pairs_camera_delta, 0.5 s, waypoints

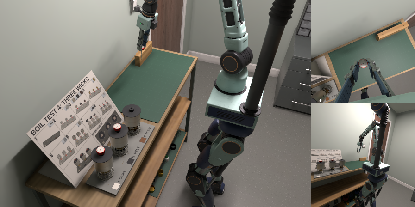R -72 -307 1460, -20 65 73, 51 -57 64, 30. Base. Camera 1004, 0 -74 -67

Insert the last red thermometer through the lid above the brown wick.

position x=-14 y=+102 z=-150 rotation rx=-0.5 ry=+0.0 rz=-0.8 grip=-6 | base forward=+0 left=+0 turn_left=+0.0
